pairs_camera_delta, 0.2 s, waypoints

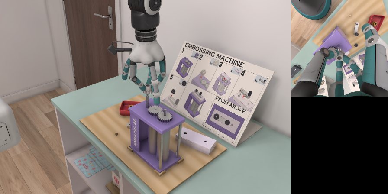R 6 -38 807, 3 84 54, 83 -32 46, 17, tips 0 -15 146, 89 -29 145, 10 13 147, -10 14 146, -89 -29 145. Base. Camera 653, 1 -86 -52

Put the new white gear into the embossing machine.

position x=+0 y=+10 z=+5 grip=-15 thumb thumb_x=+0 thumb_y=+12 thumb_z=-7 index index_x=+1 index_y=+0 index_z=+0 middle middle_x=-9 middle_y=-8 middle_z=-6 ring ring_x=+9 ring_y=-10 ring_z=-8 little little_x=+0 little_y=+0 little_z=+0
